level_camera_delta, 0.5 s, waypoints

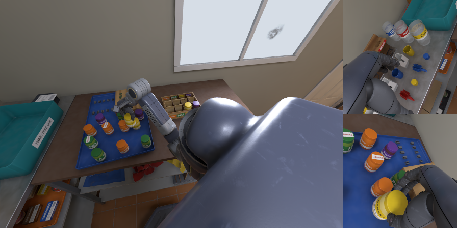R -226 490 439, 0 100 0, -84 0 54, 41, tips 15 17 124, 24 73 125, 6 74 125, -10 42 56, -22 42 51. L -527 315 -151, 0 100 0, 90 0 -43, 96, tips 15 12 123, 21 -106 124, 4 -106 125, -13 -107 122, -28 -104 102. Base. Head -56 47. Camera 662, 0 73 68, 100 0 0

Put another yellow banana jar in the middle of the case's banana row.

R654499617500498500486t501518497i499492499m500492498r500500500l501499501 L500500500500500500500 B500500500
